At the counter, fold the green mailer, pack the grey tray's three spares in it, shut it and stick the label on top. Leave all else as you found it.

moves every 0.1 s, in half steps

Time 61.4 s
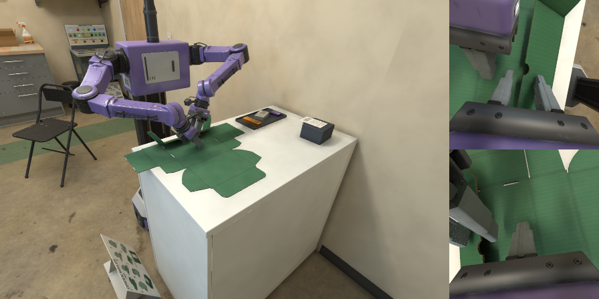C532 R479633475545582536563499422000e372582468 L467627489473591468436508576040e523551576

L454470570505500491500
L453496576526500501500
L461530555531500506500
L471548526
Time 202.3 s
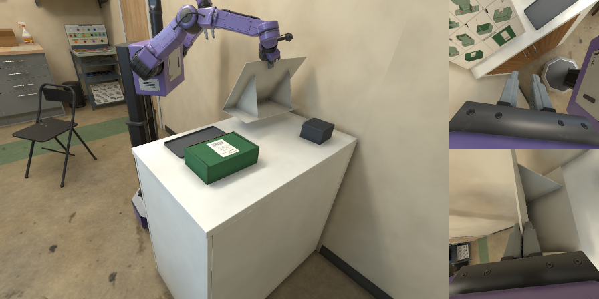C532 R557560538523570568552550431007e466514529 L483536590522590461403524502024e469518690

R521584507
R515572506502502498500
R508560503e513516488
R504540499502500500500
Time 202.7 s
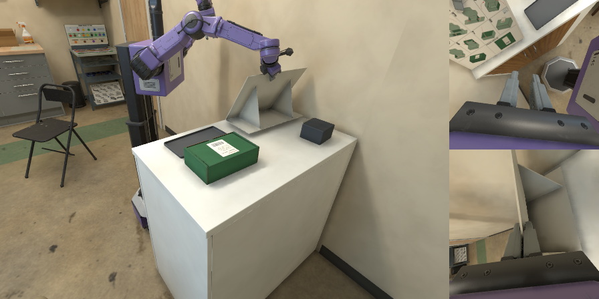C532 R561573539525569568552549430007e470519530 L483536590522590461403524502024e469518690

hold
hold
hold
hold
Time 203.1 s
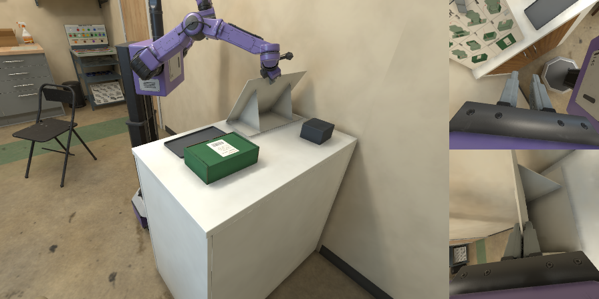C532 R561576538524570568552550430007e470519529 L483536590522590461403524502024e469518690

hold
hold
R498496502
hold
hold
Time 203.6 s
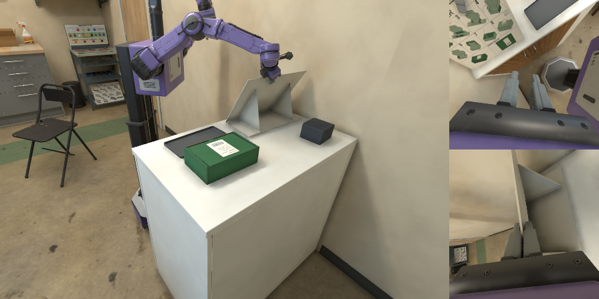C532 R561576539524570568552550430007e470519529 L483536590522590461403524502024e469518690

hold
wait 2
R498500500
R498504500
R498508500
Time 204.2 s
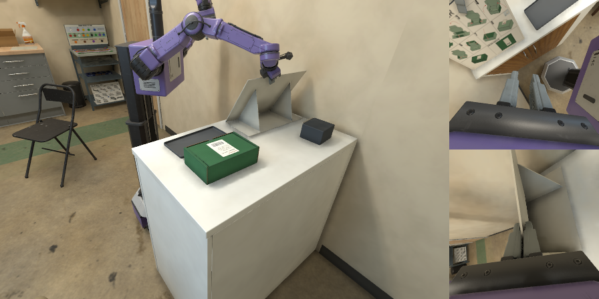C532 R561576539524570568552550430007e470519529 L483536590522590461403524502024e469518690

R498510500
R498512500
R498512500
R498514498
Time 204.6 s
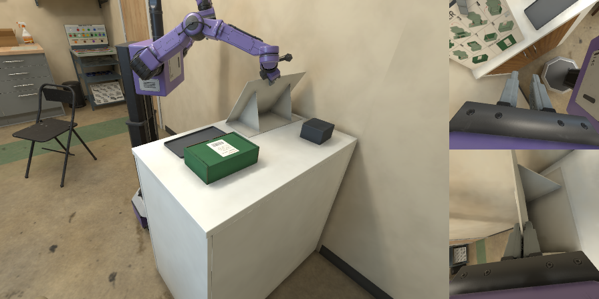C532 R561578539524569568552550431007e471519529 L483536590522590461403524502024e469518690

R500516500
R500498500
hold
hold
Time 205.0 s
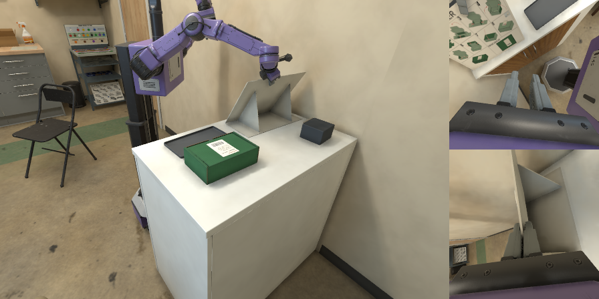C532 R561578539524569568552550431007e471520529 L483536590522590461403524502024e469518690

hold
hold
hold
R498502500500500500540
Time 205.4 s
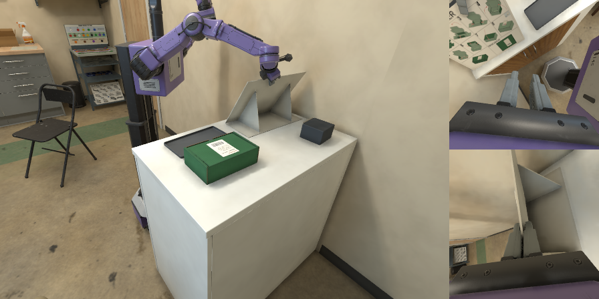C532 R561578539524569568552550431007e471519529 L483536590522590461403524502024e469518690

R498502498500500500540
R498498496500500500540
R495490491500500500525
R489472473
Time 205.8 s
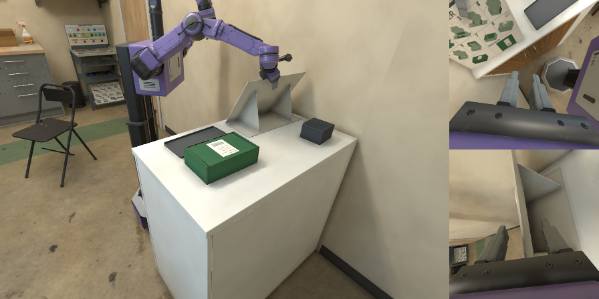C532 R560577538524569568552550431064e470519529 L483536590522590461403524502024e469518690

R480454456
R467440450
R452434454e463456491
R430432473e447442511
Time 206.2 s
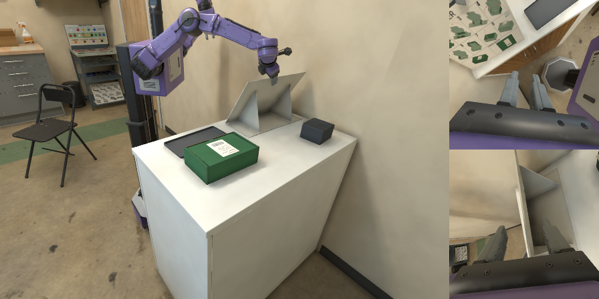C532 R556569531525569568552550431064e467514525 L483536590522590461403524502024e469518690

R412432491
R400432507
R394432509
R392434510e410440538
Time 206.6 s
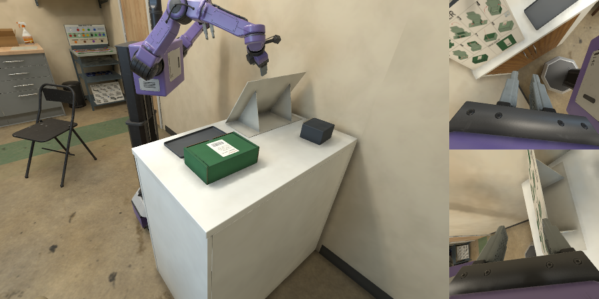C532 R541558530525569568552550430064e454503529 L483536590522590461403524502024e469518690

R398438509e414450537
R426456507
R460476505
hold
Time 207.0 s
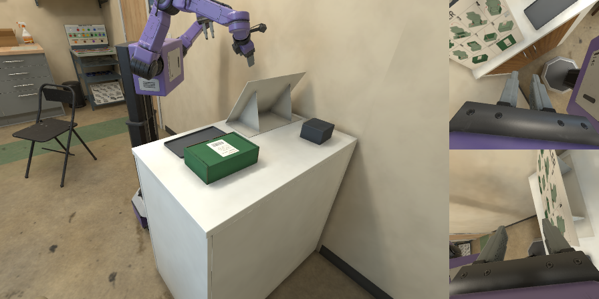C532 R528550531525569568552549430064e443496534 L482536590522590461403524502024e469518690

hold
hold
hold
hold
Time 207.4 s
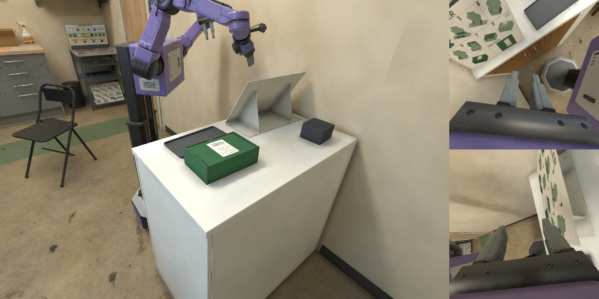C532 R528550531524569568552550431064e442496534 L483536590522590461403524502024e469518690

hold
hold
R500500500
hold
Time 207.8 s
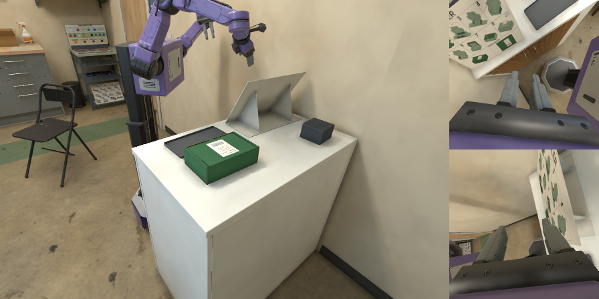C532 R528550531524569568552550431064e442496534 L483536590522590461403524502024e469518690

hold
hold
hold
hold
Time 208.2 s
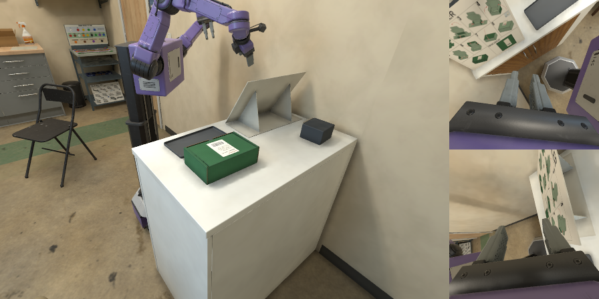C532 R528550531524569568552550431064e442496534 L483536590522590461403524502024e469518690

hold
hold
hold
hold
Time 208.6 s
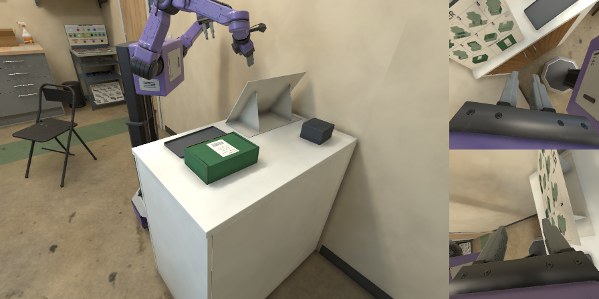C532 R528550531524569568552550431064e442496534 L483536590522590461403524502024e469518690

done
